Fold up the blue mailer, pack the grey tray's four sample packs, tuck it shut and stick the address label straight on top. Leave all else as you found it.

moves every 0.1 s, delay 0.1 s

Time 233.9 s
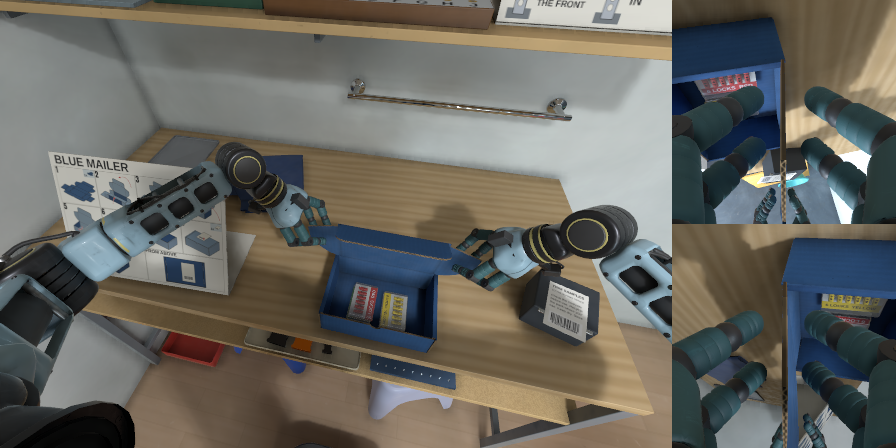C549 R568625338456584532470520407023t519480631i519520631m481520631r481480631e618585248 L495625355553585505523480595023t519520631i519480631m481480631r481519631e412585299

hold
hold
hold
R500500498500506501500t500505500i500496500m500495500r500505500 L499499498499494499500t500494500i500506500m500505500r500496500
R499500496500512503500 L499500495498487498500
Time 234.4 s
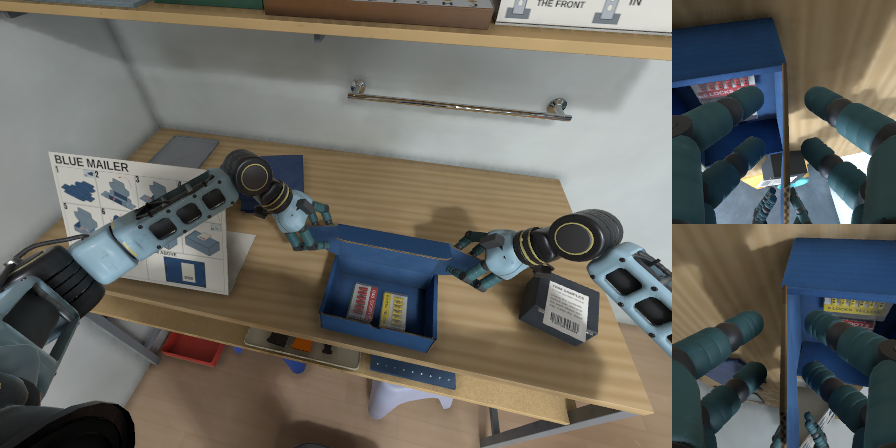C549 R567626338456584533469520407023t519481631i519520631m481520631r481481631e618585248 L496626355552585506522479595023t519519631i519480631m481480631r481519631e412585298

R497500493500519505500i500496500r500505500 L499500492498479496500t500494500i500506500m500505500r500496500
R496500491500524505500t500505500i500496500m500495500r500505500 L499501489499473495500t500494500i500506500m500505500r500496500
R495501490501528505500t500505500i500496500m500496500r500505500 L500501488499471494500t500494500i500506500m500505500r500496500
R494501491502530506500t500499500i500496500m500495500r500505500 L501501488499470493500t500500499i500506500m500505500r500496500
R493501492502530506500i500496500m500501500r500505500 L502501489499470493500t500502499i500506499m500500499r500496500
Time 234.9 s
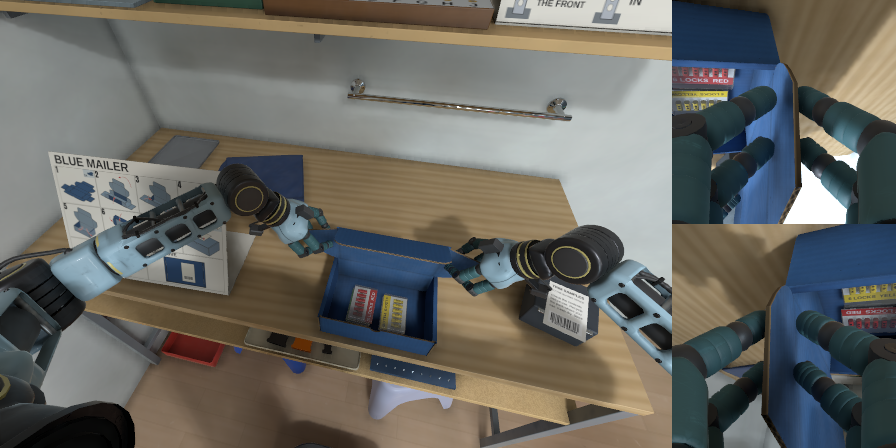C549 R566627336464581547439518423010t519487631i519514631m481513631r481488631e620586241 L496626352553582523486481597005t519511632i519490631m481487632r481513631e406586292

R492501492502529506500i500496501m500501500r500505500 L503502489498470494500i500505499m500500499r500496500
R491502492501528506500i500496501r500505500 L504502489498471494500r500496500
R490502493501528506500i500495500r500504500 L505502488498470494500t500499500r500496500
R489502494501529506500t500502499i500494500r500503500 L507502488499470494500r500496500
R489501495501529506500t500505498i500496498m500495498r500503498 L508501489499470494500t500498499r500499500
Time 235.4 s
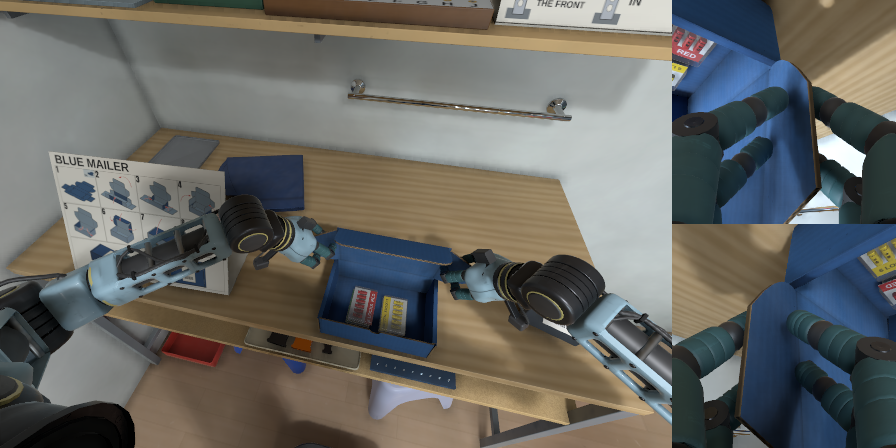C549 R563627333481577561411512457010t519481632i519508631m481515631r481495631e617593238 L497627348545578544443487581006t519517632i519495631m481485631r481508631e406592287

R489501496501529506500t500508497i500493496m500490496r500507496 L508501491499470494500t500493497i500505498m500506498r500496498
R489501497501529506500t500512496i500490494m500486494r500511494 L509501492498470494500t500490496i500509496m500511496r500492496
R488500497501529505500t500510497m500487495 L509501492498470494500t500488496i500511495m500513495r500489495
R488500498501529505500t500507498r500511495 L510501493498469494500t500491497r500491496
R487500499502530505500r500511494 L510500493499469494500
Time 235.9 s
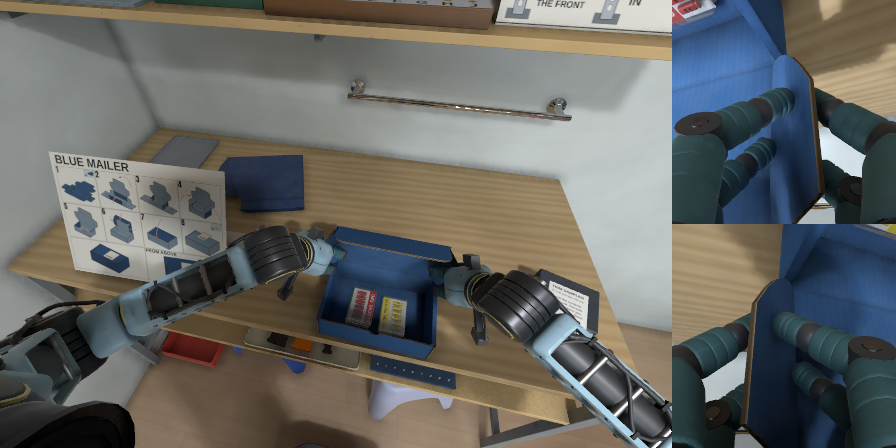C549 R559628332503576565400504500000t519486630i519501628m481512630r481497630e605603240 L500627345527576559412495547000t519514631i519499629m481489630r481504630e417603284

R487501500503531506500 L511501494499468494500m500509496r500491495
R486501500503531506500r500510495 L512501494500468493500i500508495
R487502499505528505500 L513502493502468493500
R489505494511520502500 L509505490508477493500
R491510489518510499500t500505498m500492497 L504509487515487494500
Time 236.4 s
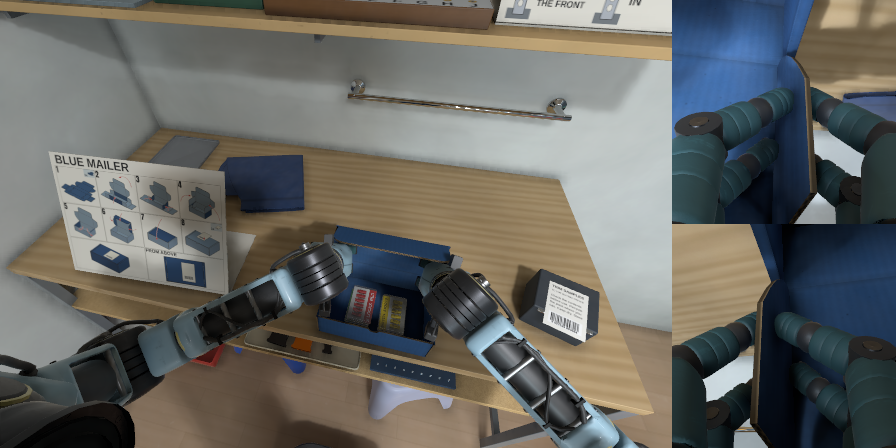C549 R555628332526573563410494544000t519487630i519502628m481509630r481495631e590611244 L504628344504574568400505500000t519513630i519499629m481490630r481505630e434611281

R494515485523501495500 L500514484522497495500
R495519483525496492500 L497518483526503496500i500509495m500506497r500488494
R497521484524491489500 L496520484528508498500
R498521487521489488500 L496520486526511501500
R499516491514491491500 L498515491518510502500t500494498i500510495m500506498r500489495
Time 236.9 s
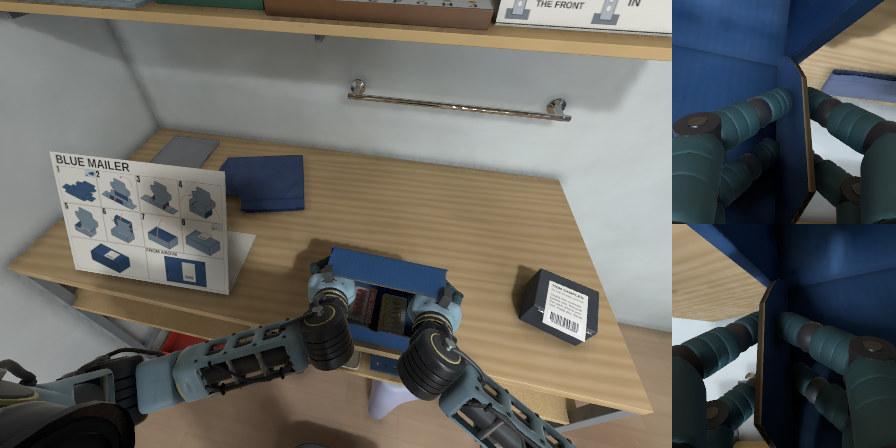C549 R554634327531544584409487540000t519487630i519502628m481509630r481494631e596611232 L503634339507545589401512501000t519513630i519498629m481491629r481506630e424611273

Ri500492496m500494498r500513494 L500509495
R499505499501498498500
L501502499m500504499r500488494
R499503500 L501502499500501501500
hold
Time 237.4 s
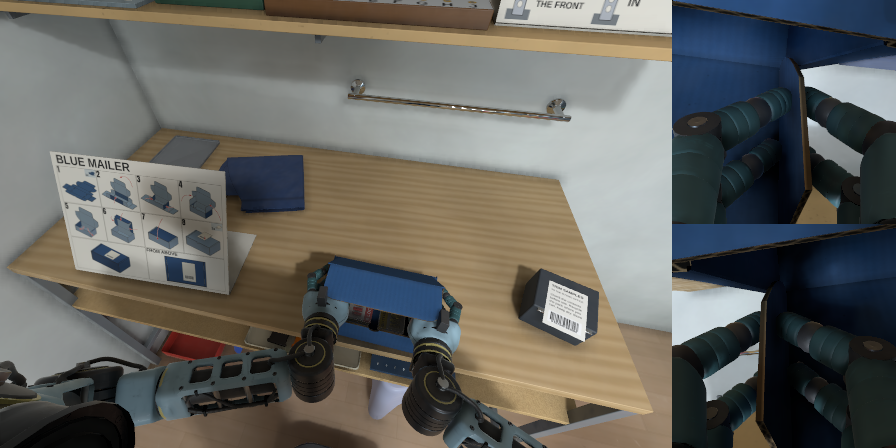C549 R554636326529533590407489534000t519487630i519502629m481509630r481494631e598610230 L503636337513534593401511509000t519513630i519498629m481492629r481507630e421611272

hold
Lt500496499i500508496m500502499r500491496
L501501499t500499500i500503499m500501500r500497499
Lt500501500i500499500m500499500r500501500
Rt500504499i500491495m500495498r500514493 Lt500503500i500497500m500497500r500503500
Lt500505500i500495500m500494500r500504500
Lt500517500i500476501m500482501r500520500
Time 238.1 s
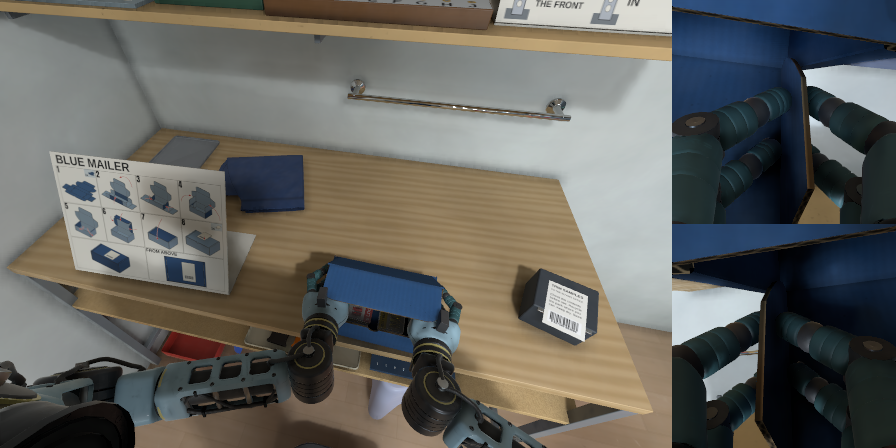C549 R553636326528533590407489534000t519487630i519502629m481509630r481494631e597610230 L503636337513534593401510510006t519517631i519495630m481489630r481511631e421611272

Lt500526498i500471501m500477501r500530498
Lt500520499i500475501r500524499
Lt500506500m500488500r500511500
Lt500497501m500494500r500501500
Rr500514493 Lt500495501m500495501
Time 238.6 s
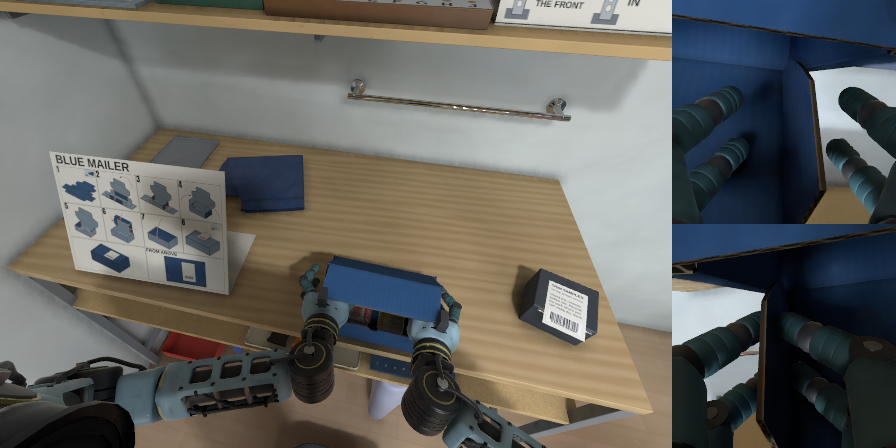C549 R553636326528534590407489534000t519487630i519502629m481509630r481494631e597610230 L503637337513535593401510510054t519537631i519467631m481468631r481536631e421611272

L500499499r500499500
L499498496i500499500m500496500
Rt500503499i500490494 L496496485m500497500
L492495473m500498500
L488495463502505504500m500501500
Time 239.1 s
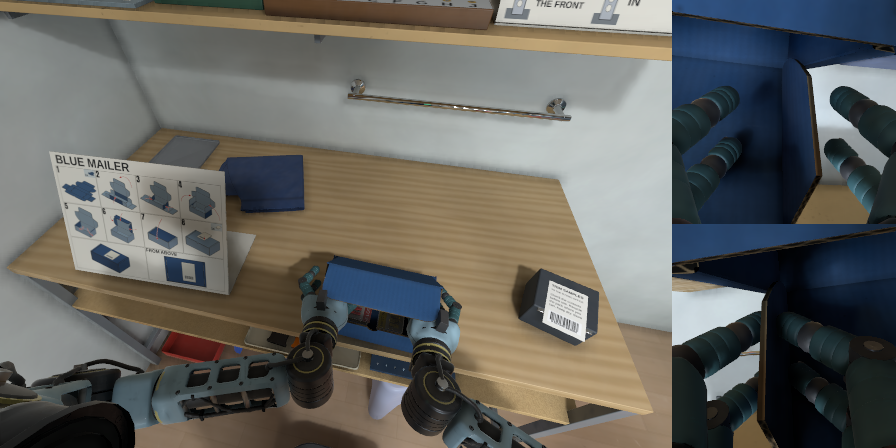C549 R553636326528534590407489534000t519487630i519502628m481509630r481495630e597610230 L501635331513535593401510511053t519535631i519466631m481463631r481535631e419610270

L485497460503509507500
Rm500495498 L482498469503511508500
L478498482502509506500e470480501
L472497496500505504500m500501500e469475505
L467495509496502504500e469471509
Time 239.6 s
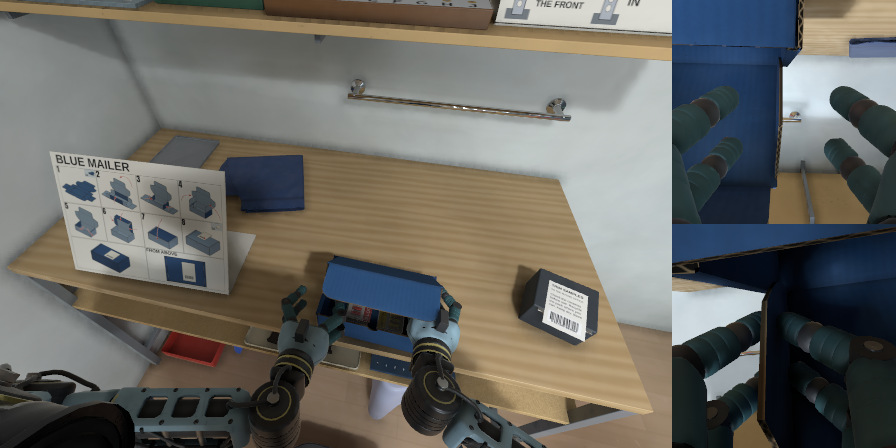C549 R553636326528534590407489534000t519487630i519502628m481509630r481495630e598610230 L494634321522534591403501523053t519535631i519466631m481465631r481535631e406603267

L470487530487503511500e474466522
L478478545478506519500
Rr500514492 L491469543474512526500
L499465529474517529500
L504464515476523530500
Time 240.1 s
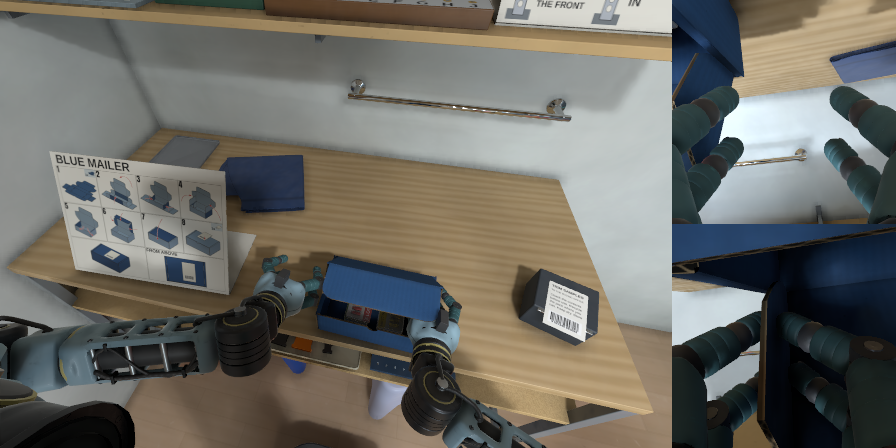C549 R553636326528534590407489534000t519487630i519502628m481509630r481495630e598610229 L485625336518564575409482537053t519535631i519466631m481465631r481535631e400589281

L506464508478527530500
Ri500489494r500514493 L507466505480530529500
L508467501481532527500
L514468493483535525500
Ri500489493 L522468484485538523500
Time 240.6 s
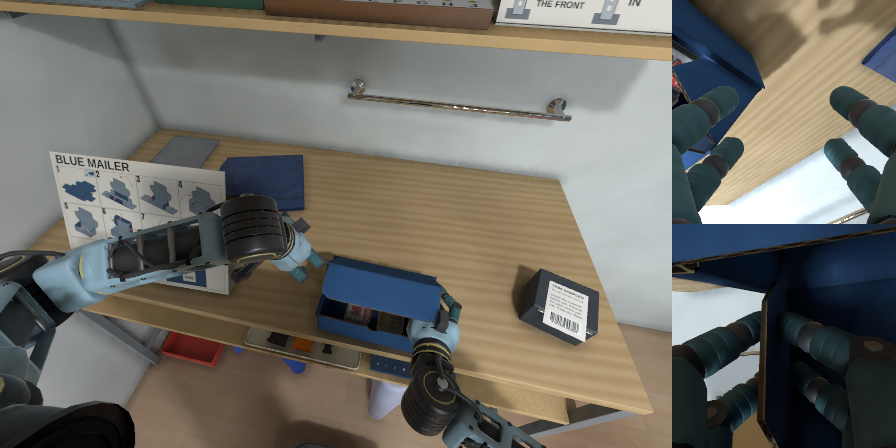C549 R553636326528534590407489534000t519487630i519502628m481509630r481495630e598610229 L488611337511589544448467579053t519535631i519466631m481465631r481535631e409582299

L534471475487540520500e542476540
L544476470490540518500e547462542
L555485472492535515500e553455540
L562495476494528511500e559456533
Ri500489494 L567505481495521508500e565470523
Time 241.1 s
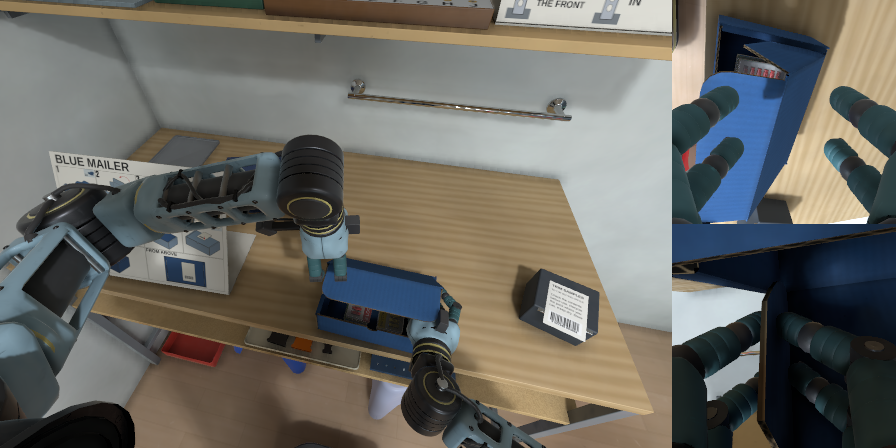C549 R553636326528534590407489534000t519487630i519502628m481509630r481495630e597611229 L508602326506597525508475596053t519535631i519466631m481465631r481535631e431567316

L565512485496516505500
L546516489
L524519494499504500500
L507521497
L501522498
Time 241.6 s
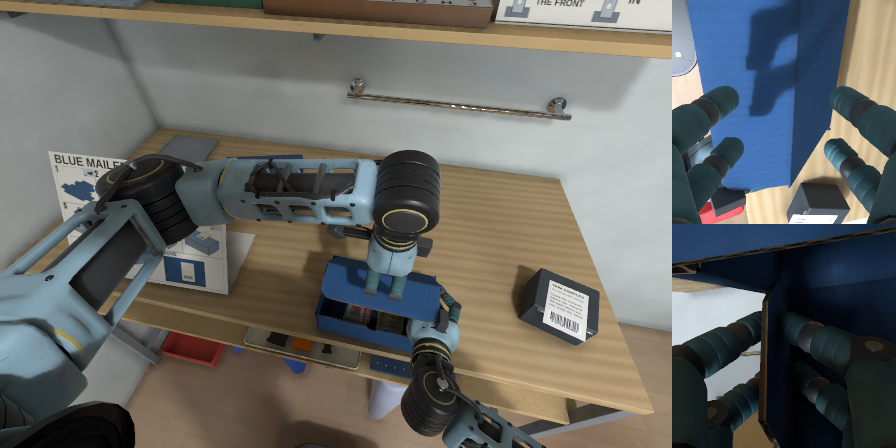C549 R553636326528534590407489534000t519487630i519502628m481510630r481495630e597610229 L525608322504598520523479595053t519535631i519466631m481465631r481535631e448565319

L500516499
L500509499500500500500
hold
hold
hold
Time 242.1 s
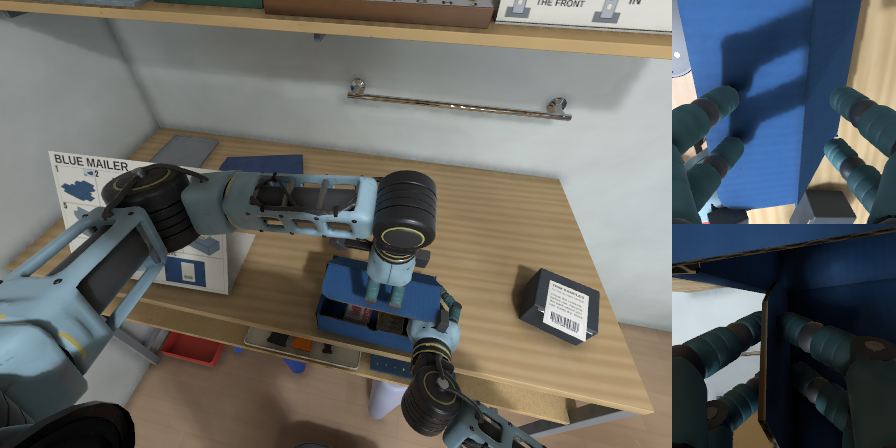C549 R553636326528534590407489534000t519487630i519502628m481509630r481495630e597610229 L526612322505598520523479595053t519535631i519466631m481465631r481535631e448567319

hold
hold
L499500500
hold
hold
R499500499500500500500 L500500500
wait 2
R500500499
Rt500502499i500493496m500497499r500509495
R500501499499500499500t500501500i500499499m500499500r500502499
R500502499499499499500t500498500i500502500m500502500r500498500
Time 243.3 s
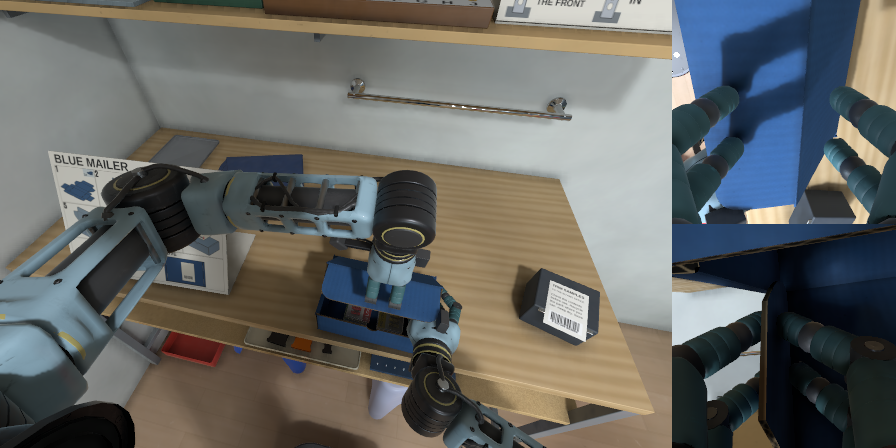C549 R553636325528534590407489534000t519487630i519503629m481510630r481494630e598610229 L526612322504598520523479595053t519535631i519466631m481465631r481535631e448567319

Rt500496500i500504500m500504500r500496500
R500502499499500499500t500491500i500512501m500508500r500488500
Rt500480501i500528502m500521501r500474501
Rt500480501i500529502m500523501r500473501
hold
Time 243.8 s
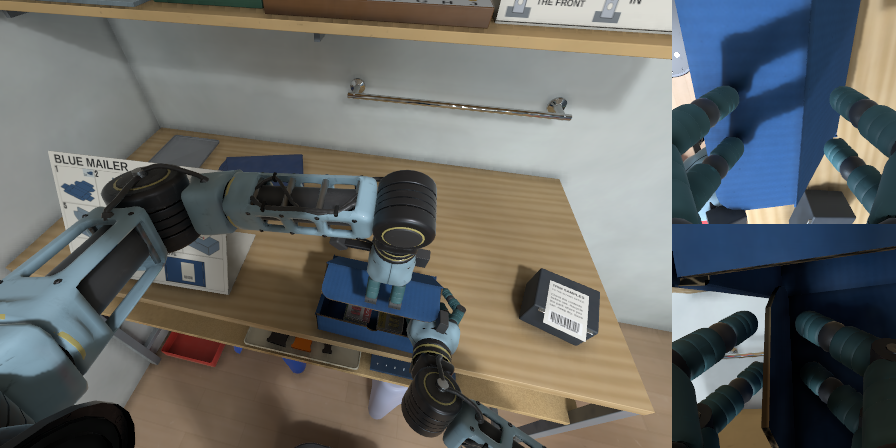C549 R553636325528534590406490534040t519469631i519525631m481526631r481473631e597610229 L526612322504598520523479595053t519535631i519466631m481465631r481535631e448567318

Rm500512500
Ri500505500m500508500
Rm500506500
hold
R499499499m500503500
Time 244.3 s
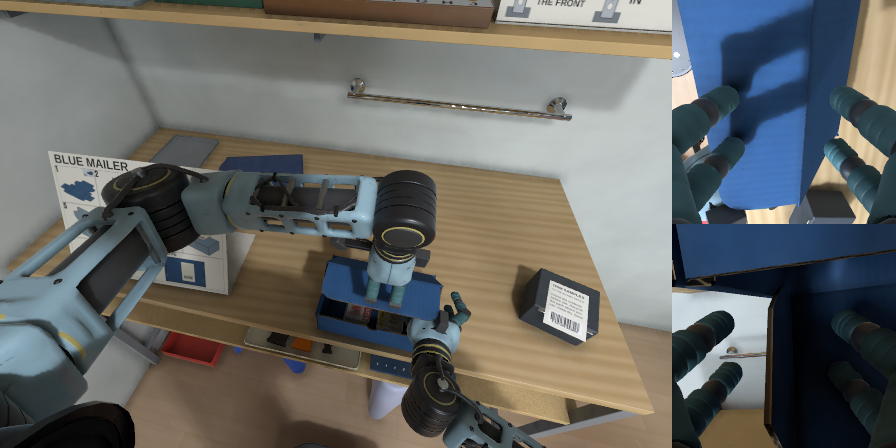C549 R553636325528534589406490534057t519463631i519536631m481539631r481464631e597610229 L526612322504598520523479595053t519535631i519466631m481466631r481535631e448567318

R499498498m500502500 Lm500499500
R497497492m500501500
R495496480
R492495468500498498500m500498500
R492496458500494495500
R495497458500492492500
